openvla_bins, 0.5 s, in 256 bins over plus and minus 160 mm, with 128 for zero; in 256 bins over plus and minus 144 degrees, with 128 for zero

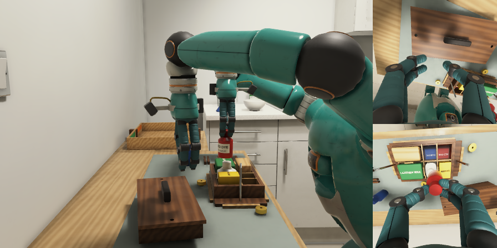R 111 19 924, 1 99 17, -2 17 -99, 16, tips 0 -18 145, 12 16 146, -12 16 146. L -3 78 711, 2 98 17, -24 -16 96, 32, tips 0 25 145, 12 -24 147, -12 -24 147. Base. Camera 1197, -2 -99 -17

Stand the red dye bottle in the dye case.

173 157 109 128 128 128 3 128 128 128 128 128 128 128 128 128 128 128 128 128 128 128 64 128 128 128 128 128 128 128 128 128 128 128 128
